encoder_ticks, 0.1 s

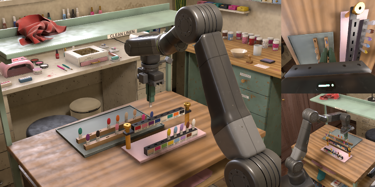R joints -13 40 65 0 75 87, 637 72 133, 1 1 -100, -96 -29 -1, 5. Torso joints 406. Base. Camera -573 523 706, 87 -29 -39, -33 -94 -3
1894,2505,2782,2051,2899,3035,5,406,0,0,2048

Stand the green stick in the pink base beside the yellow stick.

1882,2433,2869,2048,2891,3052,0,406,0,0,2048
